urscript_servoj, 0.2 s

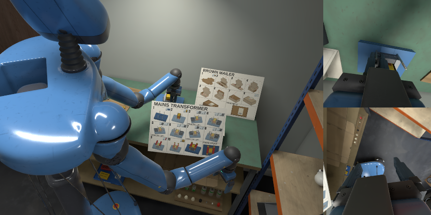R joints 3 27 81 0 -108 -3, 590 -242 906, 0 0 -100, 0 -100 0, 94. L joints 19 37 70 0 -106 -144, 611 401 934, 0 1 -100, -82 58 0, 15. Torso joints 708. Base. Camera 34 -693 1936, 31 69 -65, 93 -38 4
servoj([0.0508, 0.4707, 1.4170, -0.0004, -1.8882, -0.0510]) # right
rq_move(0) # right
servoj([0.3338, 0.6409, 1.2169, -0.0049, -1.8526, -2.5202]) # left
rq_move(214) # left
set_torso([0.708])
set_base([0.000, 0.000, 0.0000])

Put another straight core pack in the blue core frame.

servoj([0.3346, 0.6421, 1.2134, -0.0046, -1.8505, -2.5207]) # left
rq_move(187) # left
